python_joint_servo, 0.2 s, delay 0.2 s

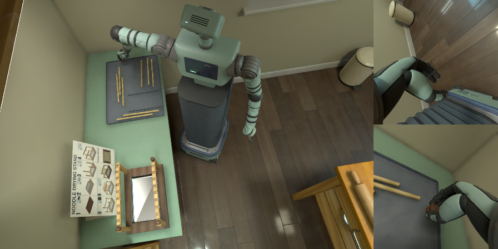R joints -1 93 -118 85 -33 -56 -108, -96 -707 870, 14 0 -99, 8 -100 1, 14, tips 13 26 105, 18 52 105, 4 53 105. L joints -12 16 -10 46 38 -68 148, 38 353 556, 5 -40 -92, 79 -55 28, 30, tips 13 -18 104, 17 -61 105, 3 -60 105. Torso joints 370. Base. Camera 824 275 2300, -36 -20 -91, -36 93 -6
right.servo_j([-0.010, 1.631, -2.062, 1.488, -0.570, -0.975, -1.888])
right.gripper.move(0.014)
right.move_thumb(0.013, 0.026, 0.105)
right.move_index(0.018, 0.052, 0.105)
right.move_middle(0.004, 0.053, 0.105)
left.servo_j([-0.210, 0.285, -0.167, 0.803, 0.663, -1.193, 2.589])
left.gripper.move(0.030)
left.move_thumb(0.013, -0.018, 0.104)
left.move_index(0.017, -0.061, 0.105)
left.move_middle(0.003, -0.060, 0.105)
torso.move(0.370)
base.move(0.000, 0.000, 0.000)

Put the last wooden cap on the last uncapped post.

right.servo_j([0.013, 1.703, -1.905, 1.669, -0.401, -1.114, -1.623])
right.gripper.move(0.000)
right.move_thumb(0.013, 0.034, 0.103)
right.move_index(0.018, 0.048, 0.104)
right.move_middle(0.004, 0.050, 0.105)
